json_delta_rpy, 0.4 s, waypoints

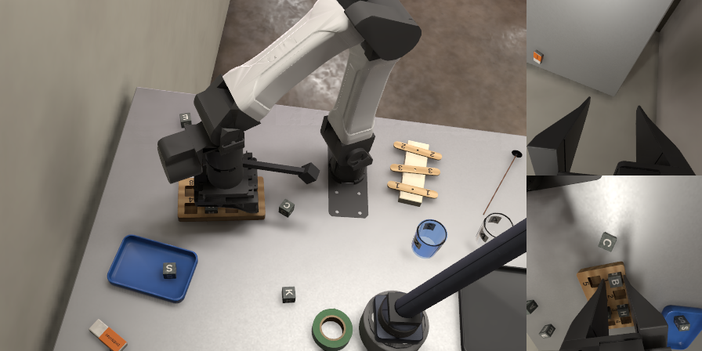R 227 -204 33, -2 -2 -100, -8 100 -2, 30. L 319 329 129, 57 -15 -81, 1 98 -18, 75. Camera 217 345 973, 0 -54 -84, -100 -4 3

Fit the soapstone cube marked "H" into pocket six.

{"right": {"position": {"x": 31.9, "y": 3.9, "z": 25.9}, "rotation": {"roll": 0.6, "pitch": -1.3, "yaw": 0.2}}, "left": {"position": {"x": 0.0, "y": -0.1, "z": 0.1}}}
